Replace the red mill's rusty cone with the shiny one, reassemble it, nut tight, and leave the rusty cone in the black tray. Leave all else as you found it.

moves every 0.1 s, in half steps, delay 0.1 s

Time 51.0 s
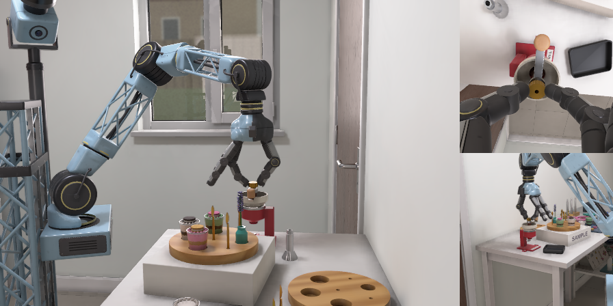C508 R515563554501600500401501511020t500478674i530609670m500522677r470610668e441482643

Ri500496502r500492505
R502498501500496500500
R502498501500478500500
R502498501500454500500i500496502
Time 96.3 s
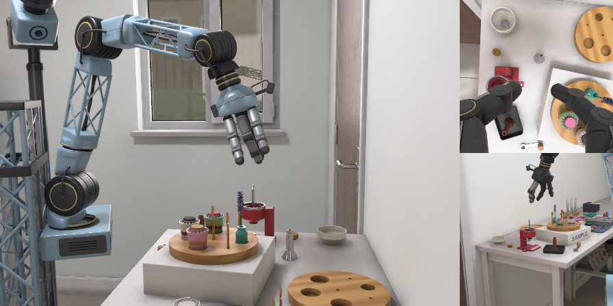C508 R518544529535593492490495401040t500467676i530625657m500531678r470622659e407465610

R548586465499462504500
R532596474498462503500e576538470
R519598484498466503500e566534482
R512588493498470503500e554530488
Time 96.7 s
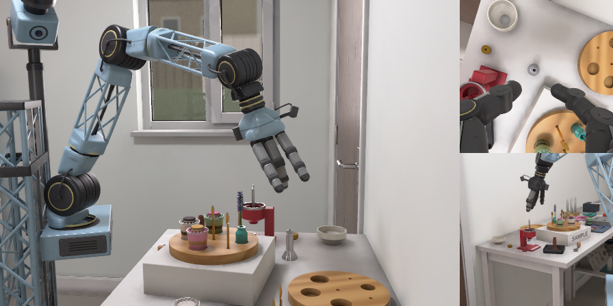C508 R528559521532595501517495402040t500467676i530625657m500531678r470623659e426473601

R505570493498476503500e540524491
R502548497499484502500
R502524501500492500500
hold
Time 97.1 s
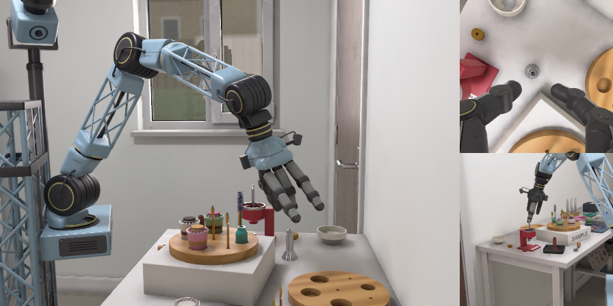C508 R530575520529595506535495406040t500467676i530625657m500531678r470623659e435479599

hold
hold
hold
R502526504
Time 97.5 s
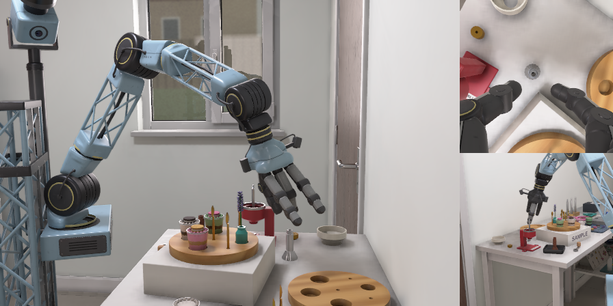C508 R530575520529595506536495407040t500467676i530625657m500531678r470623659e435479599

R505550506
R512564508
R514556507t500502500m500499500r500502498
R514542507t500505500m500495500
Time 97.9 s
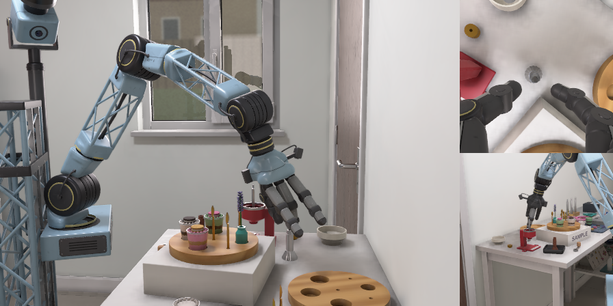C508 R531584521529595506536495407040t500467676i530625657m500531678r470623659e438480598

R511530505t500508500m500492500
R508520503t500511500m500489500
R505514503t500512500m500489500
Rt500502500m500499500
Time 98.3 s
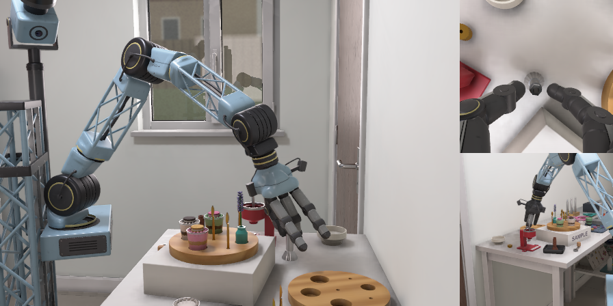C508 R534591522529595506536495407026t500474676i530625657m500523678r470622660e441483597

Rt500504499i500498502m500494498r500502498
Rt500507497i500494505m500489495r500498501
Rt500513495i500493506m500481492r500495504
Ri500492506m500483494r500493505
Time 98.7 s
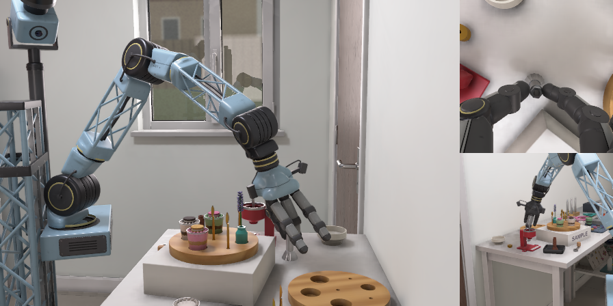C508 R534592522529595506536495407014t500480675i530623658m500517677r470620661e441483597

Ri500492506m500485494r500495504
Ri500492506r500496502
Ri500492505r500499501
R500496500i500492505
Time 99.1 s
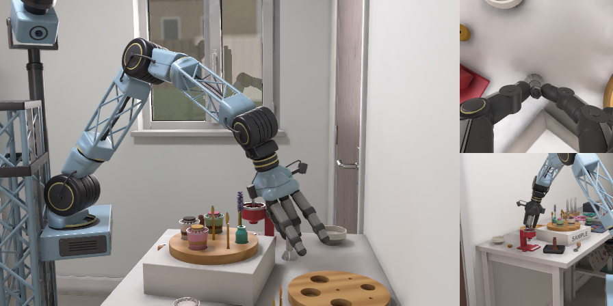C508 R534592522529595506536495407011t500481675i530613666m500515676r470609669e441483597

R500482500499502502500i500492505r500495503
R499464502499506502500i500492505r500497502
R497440505500516500500i500492505
R494422508500524500500i500492504r500498501
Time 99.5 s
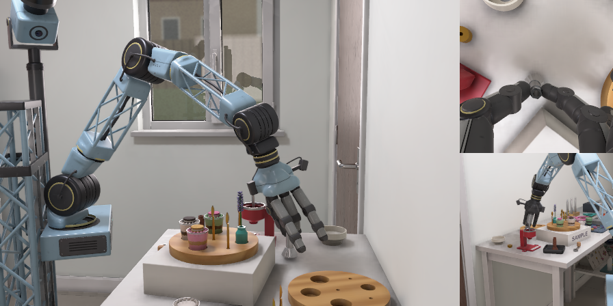C508 R534588523529596505534495406011t500481675i530604672m500515676r470606672e440482598

R490408515500530500500r500499500
R486402524500534500500
R479404534500536500500i500498501r500498501
R473408542502536501500r500495502
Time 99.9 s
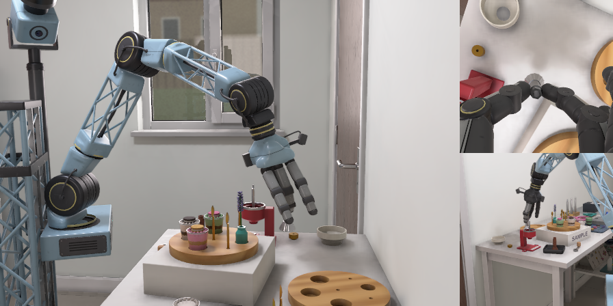C508 R532571525530595499514495401011t500481675i530596676m500515676r470605672e433476606

R468418553501536503500
R461426561501536503500r500495502
R457438570499534502500r500495502
R455450573500534500500
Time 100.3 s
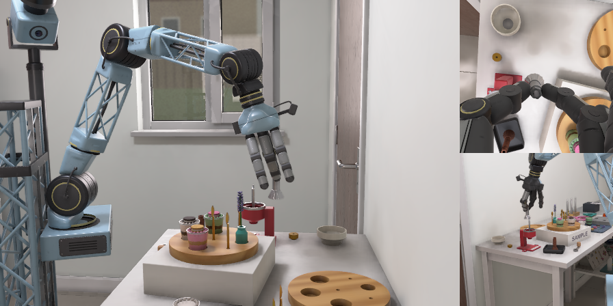C508 R526554535529595492488495401011t500481675i530595676m500515676r470599674e420469616

R455470573502532501500e413472518
R457488570501528503500
R467508552501522503500
R480520537501516503500
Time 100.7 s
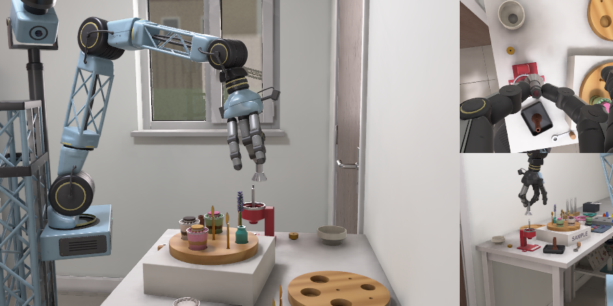C508 R516547551526595484463495407011t500481675i530595676m500515676r470596676e399462620

R490520518501510503500
hold
hold
hold
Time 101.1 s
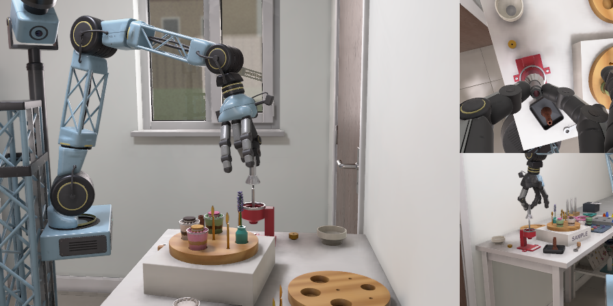C508 R514550554524595483458495410011t500481675i530595676m500515676r470596676e398462621

hold
R500502500
R498506499
R498508499
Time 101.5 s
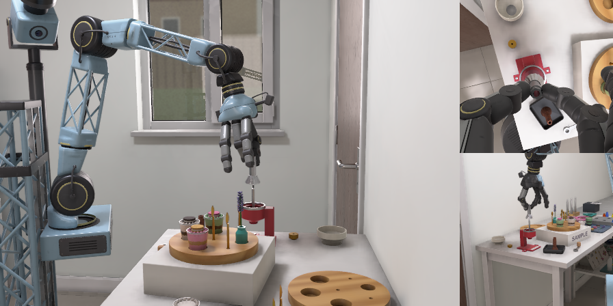C508 R514550554524596483458495409011t500481675i530595676m500515676r470596676e398462621

R500508500
R500508500
R500510500
R500508500
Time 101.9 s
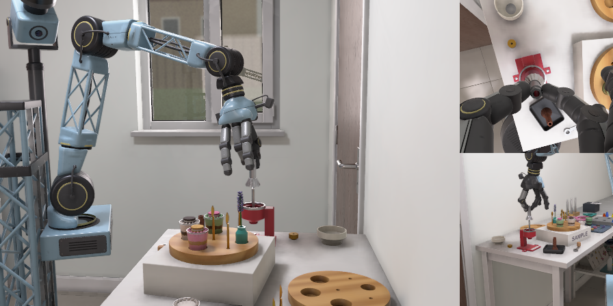C508 R514552554524596483458495409011t500481675i530595676m500515676r470596676e398462621

R500508500
hold
hold
hold
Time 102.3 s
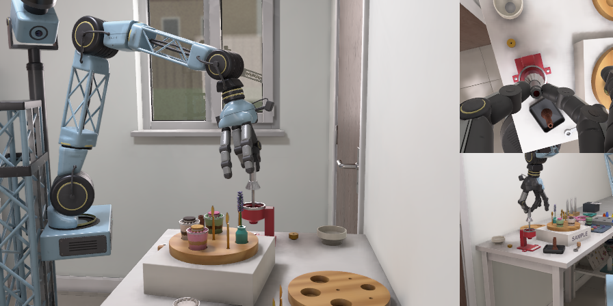C508 R514554554524596483458495409011t500481675i530595676m500515676r470596676e399462621

R500514500
R500532500
R500546500
R497550501
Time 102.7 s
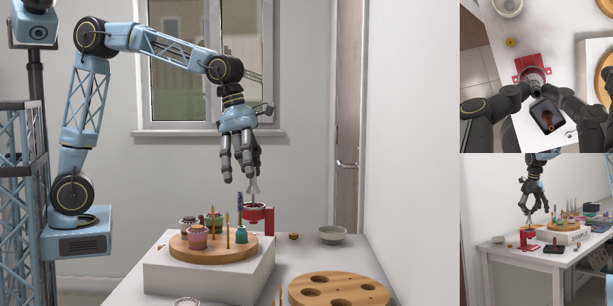C508 R514558554524596483458495409011t500481675i530595676m500515676r470596676e400463621

R498550499
R498550499
R498542499
R498532499t500508497m500489496
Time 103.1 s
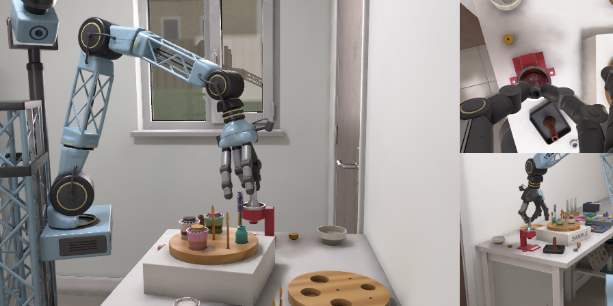C508 R514568554524596483458495409011t500481675i530595676m500515676r470596676e403463622

R499520497t500503499m500496499
R499514497t500499500m500501500
hold
Rm500501500
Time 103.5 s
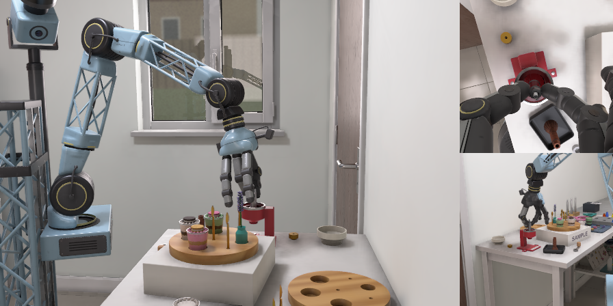C508 R514572554524596483458495409014t500479675i530595676m500516677r470596676e405464622

Rt500499500m500501500
Rt500498500m500503500
Rt500493500i500510495m500508501r500510495
R500490500t500488500i500517491m500512501r500519489
R500472500t500486500i500517490m500514501r500520488
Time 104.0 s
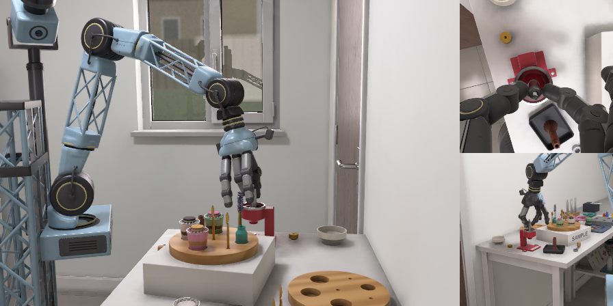C508 R514572554524596483458495409020t500476676i530597676m500519677r470597675e406464622

R500454500t500487500i500516489m500514501r500518488
R500442500t500488500i500513490m500513500r500511492
R512448501499500497500t500489500i500511491m500513500r500507494
R527468499498500496500t500488500m500512500r500503497
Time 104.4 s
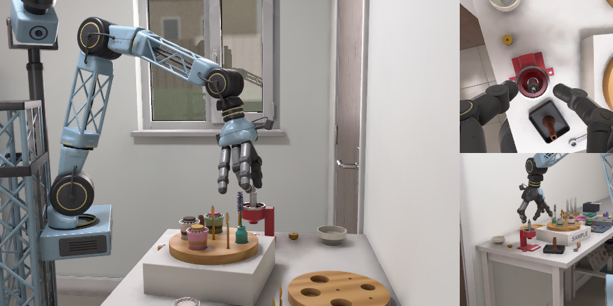C508 R514563554525595483458495409054t500460676i530619662m500538678r470622660e401463621

R550496498497498493500t500488500i500504497m500512500r500505496
R570518497495496489500t500487500m500512500r500503497
R581534495495496487500t500487500m500512500r500504496
R587546494495494487500t500489500m500511500r500502498
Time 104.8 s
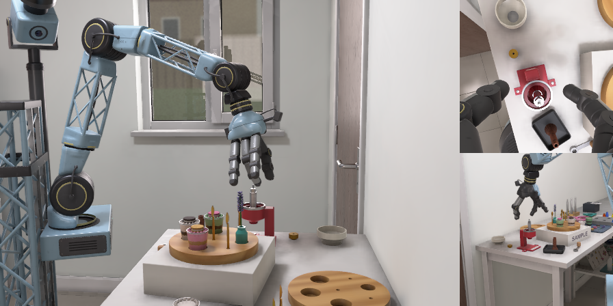C508 R523561554529594482459495409079t500448676i530625657m500550678r470623658e407465623

R591552494493494485500
R591554492494496484500
R588556495494496484500
R588558492494496484500
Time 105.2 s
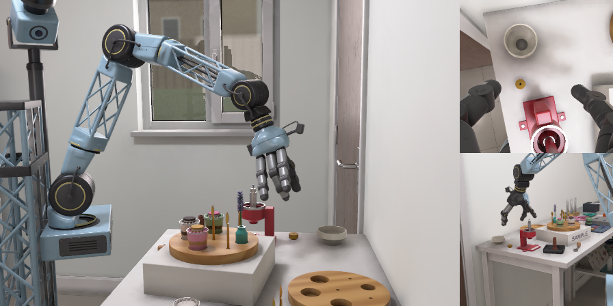C508 R544573552539590479462495408099t500438676i530625657m500561678r470625656e426472623

R584560494494494484500
R577558494494494484500
R564550495495496487500
R550542498495498489500
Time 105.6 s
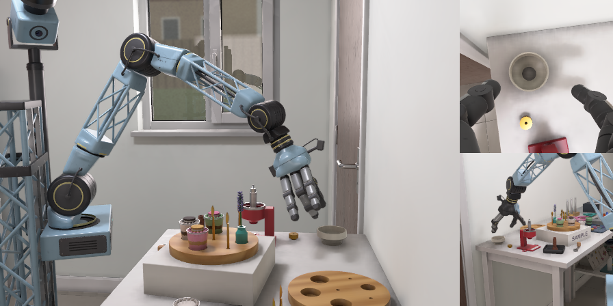C508 R559583551547585478465495406100t500437676i530625657m500561678r470625656e436477621

R532528500498498492500
hold
hold
hold
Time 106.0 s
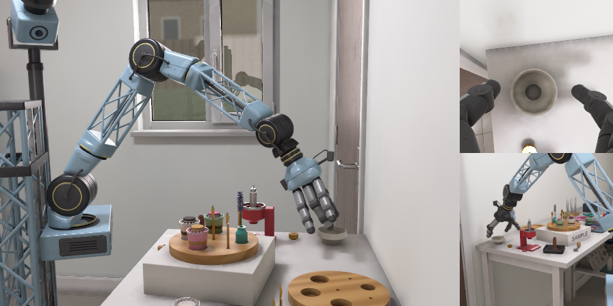C508 R567589550551583477466495406100t500437676i530625657m500561678r470625656e442481619

hold
R500520500
R500538500t500504500m500498500
R500542500t500507500m500495500
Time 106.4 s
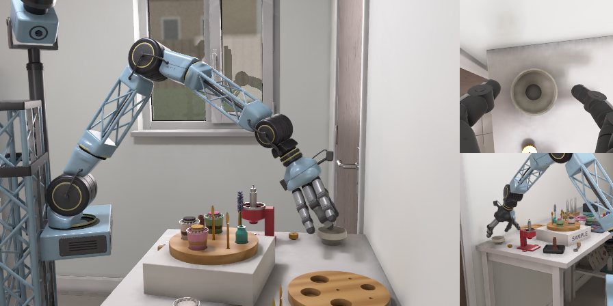C508 R566590551552582477466495406100t500437676i530625657m500561678r470625656e442481619

R500530500t500510500m500491500
R500518500t500510500m500489500
R500514500m500489500
Rt500505500m500495500
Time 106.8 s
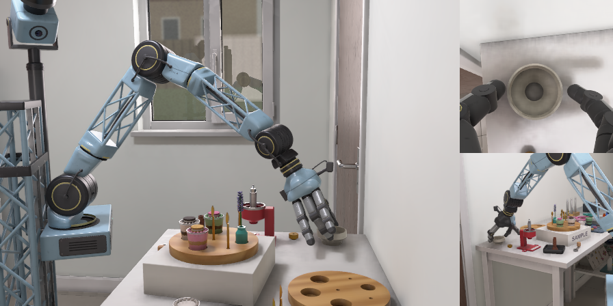C508 R567597551552582477466495406084t500446676i530625657m500553678r470625656e444482617

Rt500504500m500495500
R500500500t500500499m500498500r500499501
Rt500504499i500499501m500491499r500497503
Rt500509499i500495505m500485498r500493506
Rt500512499i500492507m500481497r500493506
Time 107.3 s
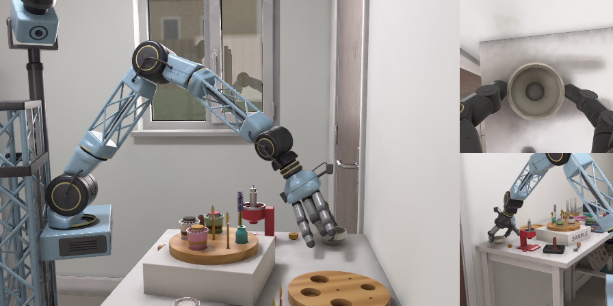C508 R567598551552582477466495406074t500449675i530624657m500547678r470625657e445482617

Ri500492507r500492506
Rt500514499i500492506m500481497r500492506
R500496500i500491506r500492506
R497480501i500493505r500492505
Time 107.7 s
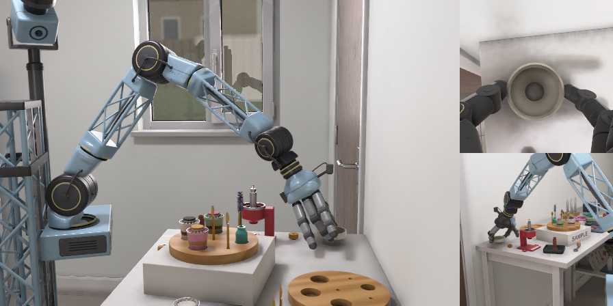C508 R567598551552582477466495406072t500450676i530616665m500545678r470615665e445483617

R493460500i500492505r500492505
R479438503500502500500i500492505r500492505
R462424503500504500500i500495503r500492505
R442416507500504500500i500495502r500493504
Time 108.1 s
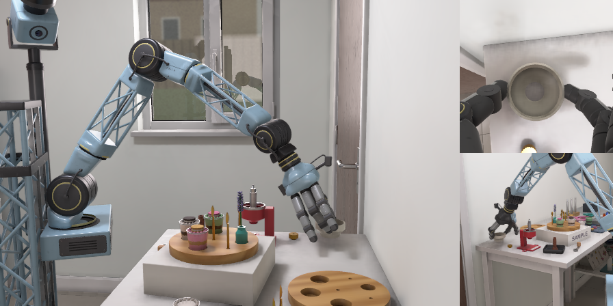C508 R565591551552582477466495406072t500451676i530605671m500546678r470606671e441480619

R429416505499504502500
R423420506499504502500i500496502
R418424507499504502500i500495502r500498501
R413428506502504501500
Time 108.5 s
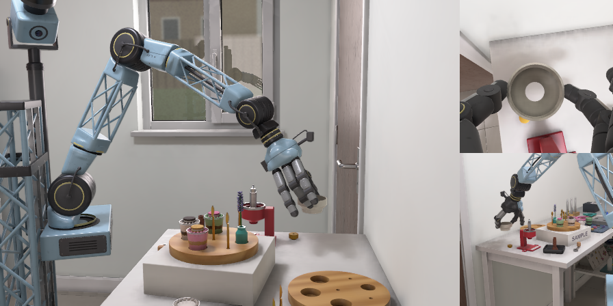C508 R549572552551582475463495407072t500451676i530600674m500546678r470599675e420469624

R411432507502504501500
R406436506501504503500i500498501r500498500
R405442508499504502500
R408456507499504502500
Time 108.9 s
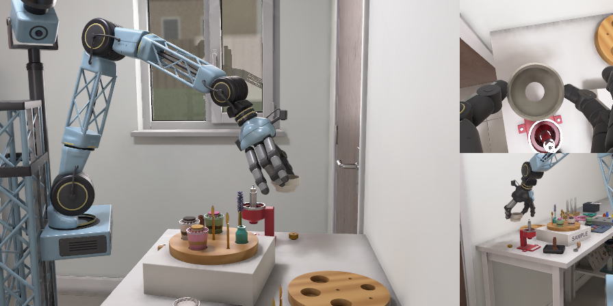C508 R533560553551582474461495408072t500451676i530596676m500546678r470597676e402463623

R416472506r500498501
R436498505501502503500
R457522502
R479550503501502503500
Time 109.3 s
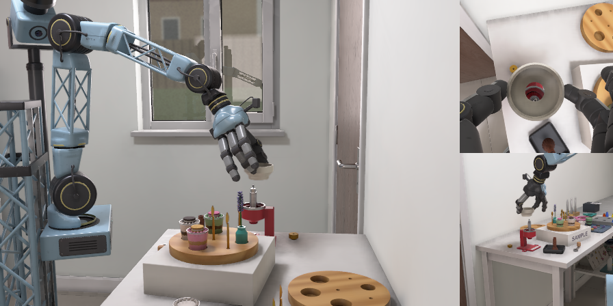C508 R516554554550582473459495409072t500450676i530595676m500546678r470595676e381460616

R492562502
R500562500
R500552500
R498532499
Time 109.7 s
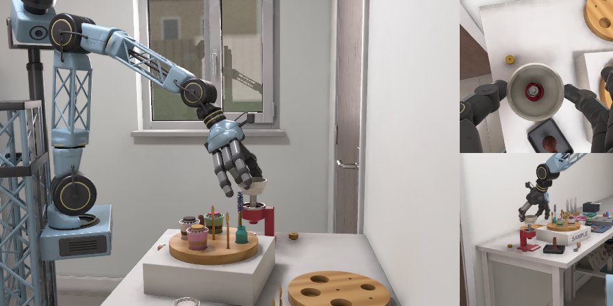C508 R514565554549583472458495409072t500450676i530595676m500546678r470594676e384460617

hold
hold
hold
hold
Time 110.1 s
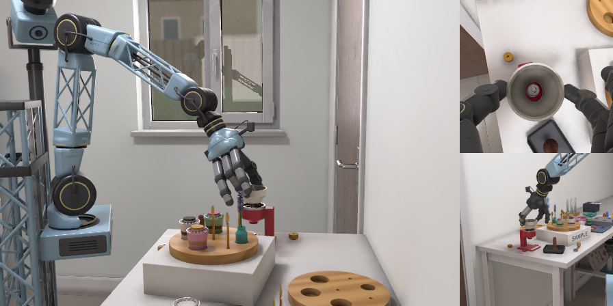C508 R513569554549583473458495409072t500450676i530595676m500546678r470594676e386460618

R502506504
R504510505
R502514504
R500516500t500510499m500486498
R500516500t500503500m500495500
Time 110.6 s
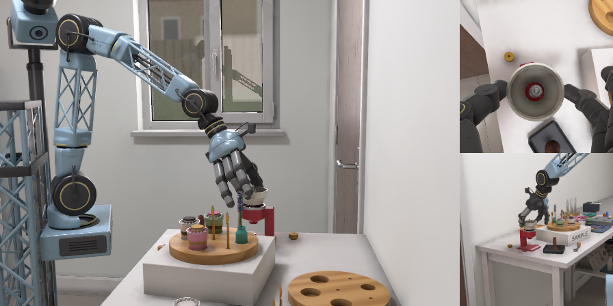C508 R514571555549583472458495409072t500450676i530595676m500546678r470594676e387461619

R502514501t500499500m500501500
R500508500
Rt500499500
Rm500501500
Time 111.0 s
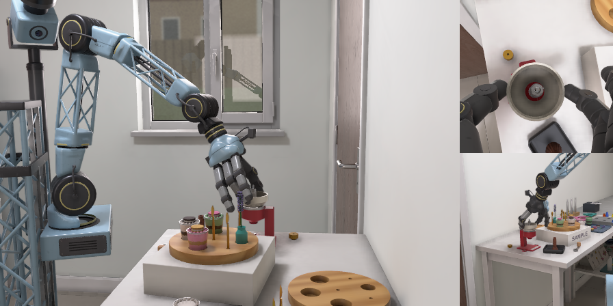C508 R514574555549583472458495409075t500449676i530595676m500548678r470594676e389461619

Rt500497501m500502500
R500496500t500497501m500503500
R500478500m500502500
R500456500500502500500t500494500i500512494m500504500r500513494
R497436501500506500500t500490499i500519489m500506500r500517491
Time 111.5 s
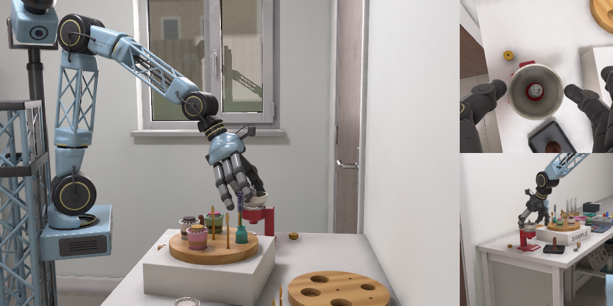C508 R514571555549583472458495409081t500446677i530595676m500550678r470595676e388461619

R492426497502512501500t500486499i500528481m500498500r500528481
R479420488502518501500t500492499m500492500
R463428477501522503500t500500499m500488500
R439454465502524504500t500505499m500488500
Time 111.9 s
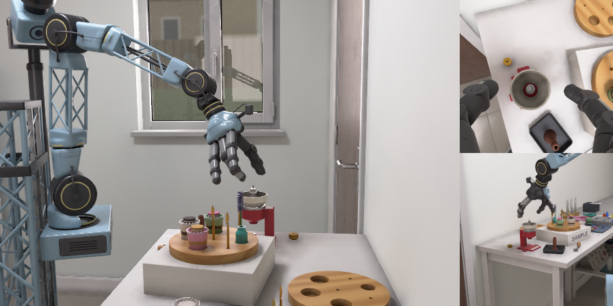C508 R511556553546583468449495414091t500434676i530622659m500548678r470622659e379460615

R421484456502524504500t500509500m500488500
R411514453502526504500t500510500m500488500
R408534454502528504500t500511500m500495500
R409548460504528505500t500512500m500495500
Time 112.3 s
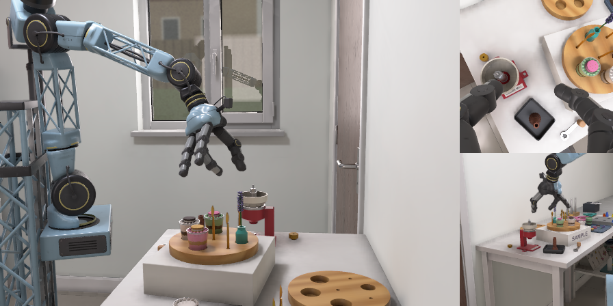C508 R494554544538584462435495424068t500443676i530625657m500534678r470625657e367460611

R412556462504526505500t500512500m500498500e470504494
R424554470502524504500t500512500e479502495
R436550476502520504500t500512500e491500506
R441546479502520504500t500512500
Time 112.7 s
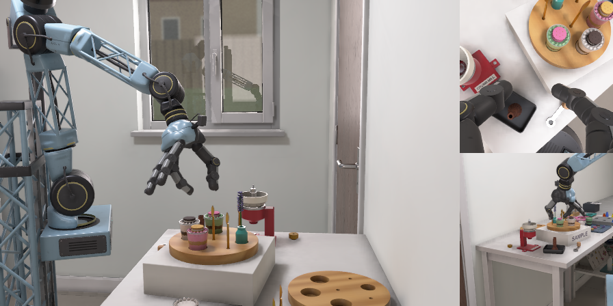C508 R476565537529586458422496438050t500458676i530625657m500531678r470625657e359461610

R435556478502522504500t500501499i500499501m500496499r500499501
R429568476502526504500t500504499i500496504m500490498r500495504
R429578476502526504500t500502500i500501500m500501500r500501500
R439576480503524502500t500504500i500501499m500503501
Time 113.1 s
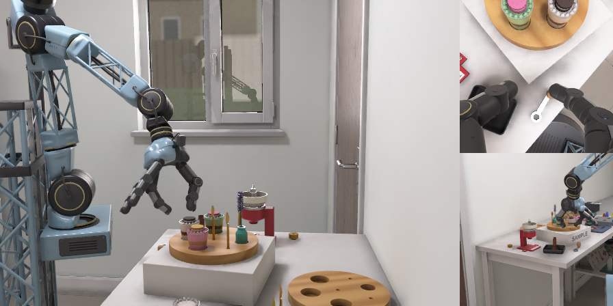C508 R464577532521587456413495450040t500462675i530623658m500526677r470622659e360461612

R457566488503520502500t500500501m500504501r500503498
R473552494502516501500t500503500i500499501m500495499r500498502
R489532498t500501500i500503498m500501500r500500501
Rt500502500i500504496
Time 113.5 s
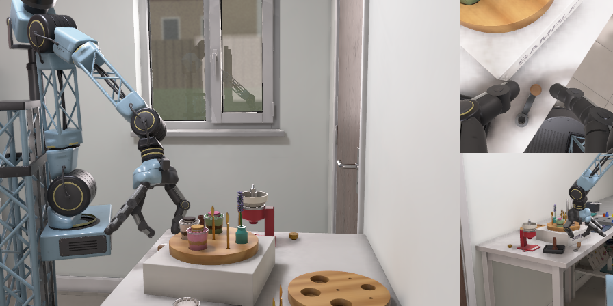C508 R455590530514588455408495462039t500465676i530621660m500528677r470624658e368460613

Ri500503497r500501499
hold
Rt500501500i500504496r500501499
Ri500504496
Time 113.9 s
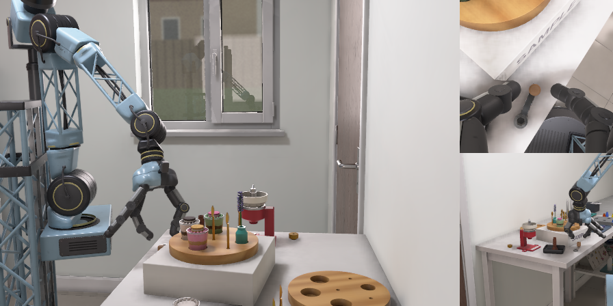C508 R455590530514588455408495462041t500466676i530622660m500530678r470623659e369460614

R500510500503500502500
R500532500507502505500
R500542500509502504500t500503500i500503497m500497500
R500538500508500503500t500507500m500494500
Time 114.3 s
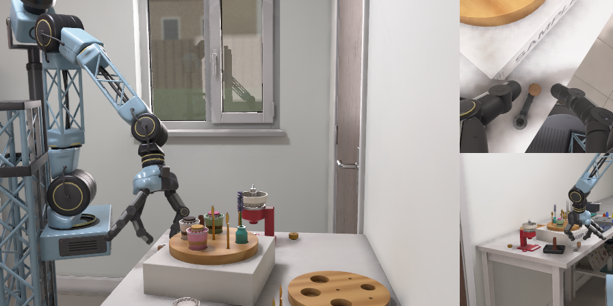C508 R455594530512590458408495462040t500467676i530622659m500530678r470623659e373460614

R498526499506500502500t500510500i500503497m500490500
R500520500t500511500m500489500
R500512500t500512500m500489500
Rt500505499i500503498m500493498r500501499
